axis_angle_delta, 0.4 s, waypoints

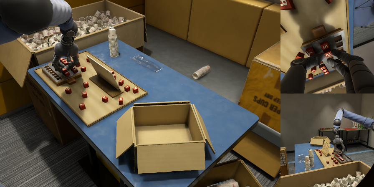R 558 -555 824, 20 35 -92, -46 86 22, 10, tips 0 -18 176, 15 20 178, -15 9 175. Base. Camera -432 -1117 1492, 77 13 -62, 16 -99 0

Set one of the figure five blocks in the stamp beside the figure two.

position: -0.1 0.0 -0.5; gripper: 0.0; thumb: 0.0 0.7 -0.2; index: 0.0 -1.2 -0.4; middle: 0.0 0.0 0.0
base: 0.0 0.0 0.0
